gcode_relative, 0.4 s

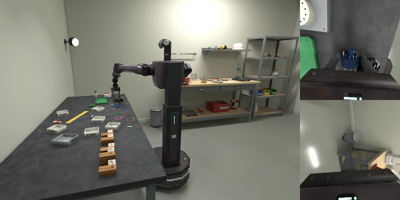R 651 -329 1049, 68 10 -73, 73 -3 68, 0. L 522 506 891, 5 0 -100, -4 -100 0, 64. Base. Camera -1536 607 1359, 94 -25 -25, -26 -97 0

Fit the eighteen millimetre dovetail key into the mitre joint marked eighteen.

T2 G91 G1 X0.3 Y0.0 Z-8.3
